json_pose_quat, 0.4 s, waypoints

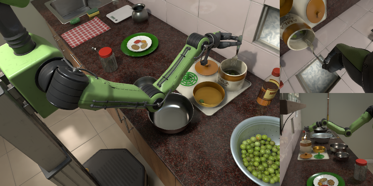R 766 -322 262, 69 -71 -13, 60 67 -44, 0, tips 18 41 124, 21 53 126, 2 47 123, -10 38 59. Base. Camera -9 -661 894, 36 55 -76, 73 -67 -15
{"arm": {"position": [0.766, -0.322, 0.262], "rotation": [0.533, 0.129, 0.741, -0.388], "gripper": 0.000, "thumb": [0.018, 0.041, 0.124], "index": [0.021, 0.053, 0.126], "middle": [0.002, 0.047, 0.123], "ring": [-0.010, 0.038, 0.059]}, "base": [0.000, 0.000, 0.000]}

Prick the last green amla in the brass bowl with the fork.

{"arm": {"position": [0.674, -0.315, 0.296], "rotation": [0.507, 0.113, 0.752, -0.406], "thumb": [0.015, 0.065, 0.112], "index": [0.020, 0.037, 0.120], "middle": [0.005, 0.038, 0.118]}}
